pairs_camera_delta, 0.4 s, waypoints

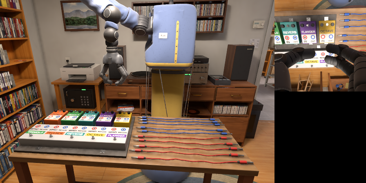R -130 -42 939, 1 95 32, 98 5 -18, 22, tips 0 -23 158, 15 21 160, -15 21 160. Base. Camera 537, -1 -95 -33

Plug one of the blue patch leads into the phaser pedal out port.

position x=-6 y=+2 z=+1 grip=+1 thumb thumb_x=+0 thumb_y=-1 thumb_z=+0 index index_x=+0 index_y=+0 index_z=+0 middle middle_x=+0 middle_y=+0 middle_z=+0 | base forward=-53 left=-41 turn_left=+3.3
